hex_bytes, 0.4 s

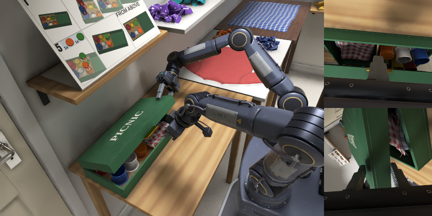R -47 663 860, -31 38 -87, 56 82 16, 52. L -30 643 624, -47 84 28, -52 0 -86, 0. Base. Camera 802, -5 64 77, 100 8 0

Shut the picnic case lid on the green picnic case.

7F38698407AA85372F805800800800800800800FFF800800800
